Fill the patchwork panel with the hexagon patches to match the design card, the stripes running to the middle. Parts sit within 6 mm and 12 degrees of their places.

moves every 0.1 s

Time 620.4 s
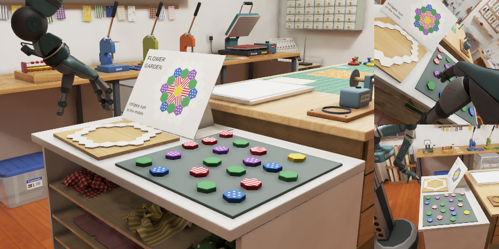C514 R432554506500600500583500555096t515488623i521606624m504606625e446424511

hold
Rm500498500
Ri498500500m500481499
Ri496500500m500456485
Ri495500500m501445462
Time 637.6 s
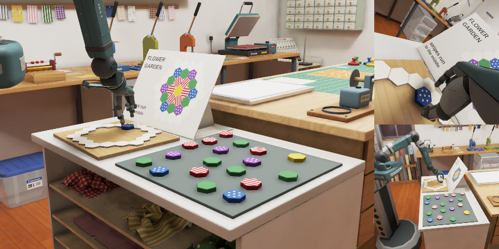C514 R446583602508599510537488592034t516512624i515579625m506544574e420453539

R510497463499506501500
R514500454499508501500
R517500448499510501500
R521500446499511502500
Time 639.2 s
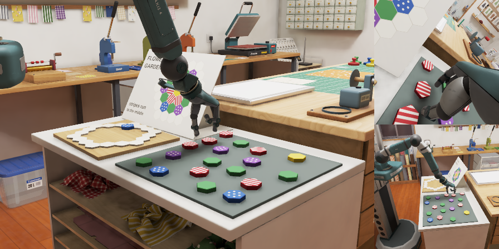C514 R511583556501600505585496552033t515513624i515579625m506544574e453454511

R558499496501507500500
R552502496501506500500
R544506496500505500500
R531512497
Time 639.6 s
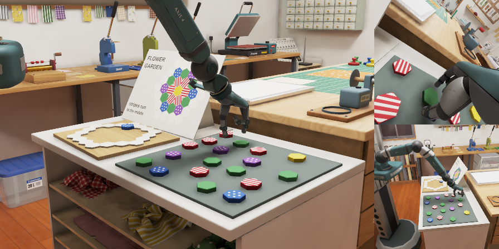C514 R535585555500600505590497544033t515513624i515579625m506544574e459465508

R519516498500502499500
R508517498
R502515499
R500510500
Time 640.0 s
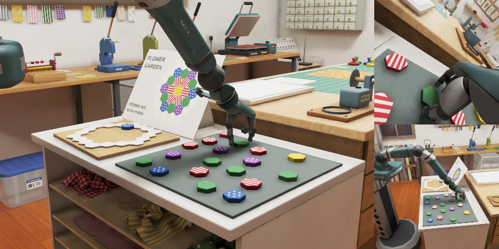C514 R538591554501600505590497543033t515513624i515579625m506544574e462474508

hold
R500501500
hold
R500500500500500500500
R500500500
Rt500504500i500495500
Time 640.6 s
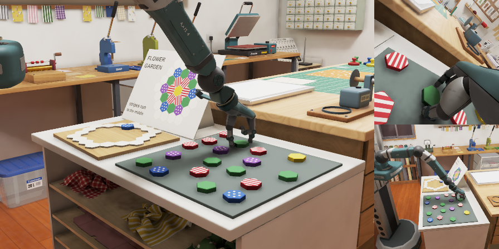C514 R538592555501600505590497543033t515513624i515579625m506544574e462475508

hold
Rt500504500i500495500
Rt500504500i500495500
Rt500504500i500495500
Rt500499500i500499500
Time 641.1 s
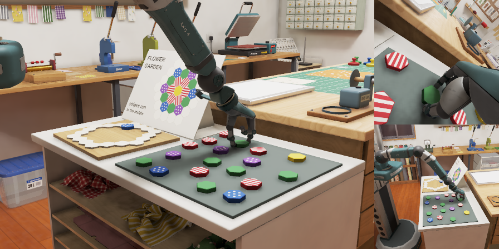C514 R538592555501600505590497543026t515518624i515573626m506544574e462475508

Rt500504499i500495499m500500499
Rt501506499i501493499m500500497
hold
R500496500t500507499i500493499m500500497
R500490500i500493499m500500497
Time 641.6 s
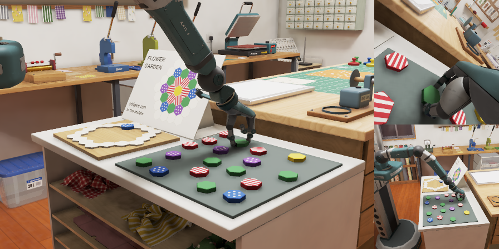C514 R538591555501600505590497543025t515518624i515572626m506544570e462474508

R498483500m500500497
R494479500m500500497
R484482501500499500500
R473489502500497500500m500500497
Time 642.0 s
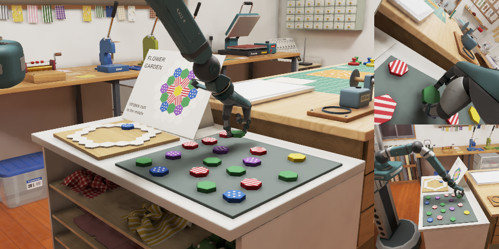C514 R534583555501600506590496544024t515518624i515572626m507544567e460466508

R460495503500496500500
R449498504500495500500
R444500504500494500500
R443500504500493500500
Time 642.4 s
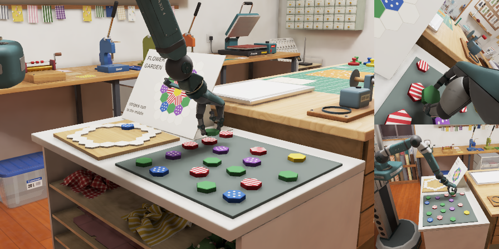C514 R513583555502600506586495551024t515518624i515572626m507544565e454455510

R442501504500493500500
R441501504500492500500
R441500505500492500500
R442500506500491500500
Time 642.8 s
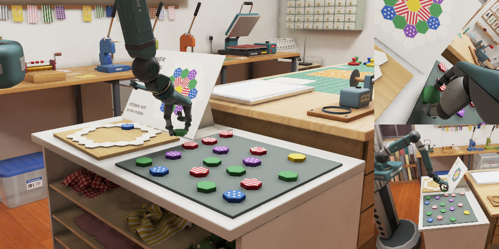C514 R488582556502600506580494560024t515518624i515572626m507544565e447448515

R442501507500490500500
R443501510500489500500
R443500515500488500500
R445500521500487500500
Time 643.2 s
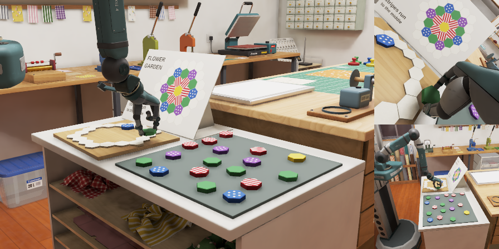C514 R468583559503600506570493571024t515518624i515572626m507544565e439445522

R449500530500486499500
R455500537501486499500
R461500544501487500500
R466500549501487500500
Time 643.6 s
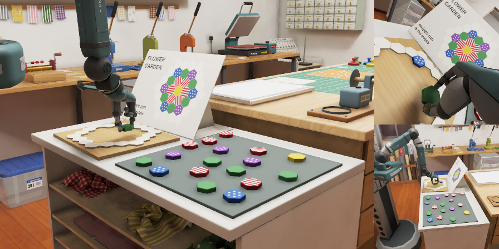C514 R447583575503600508553492585024t515518624i515572626m507544565e427445531

R471500553501488500500
R475500553501490500500
R479501548501491500500
R483503541501493500500
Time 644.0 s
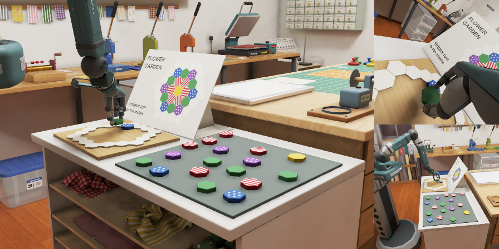C514 R438583594502600508541491591024t515518624i515572626m507544565e418449538

R488506528501495500500
R493508517
R496506508500499500500
R499503502
